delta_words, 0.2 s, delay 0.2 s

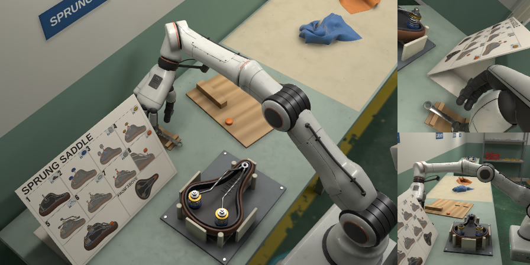R -128 1181 1006, 1 100 -1, -60 0 -80, 35, tips 21 39 177, 34 95 178, 9 95 178, -14 57 94, -30 55 85. Base. Camera 1256, 0 77 63, 100 1 0

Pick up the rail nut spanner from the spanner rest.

R left 1 down 6 away 1 open 1t500500500i500500500m500500500r500501500l500500500 B500500500
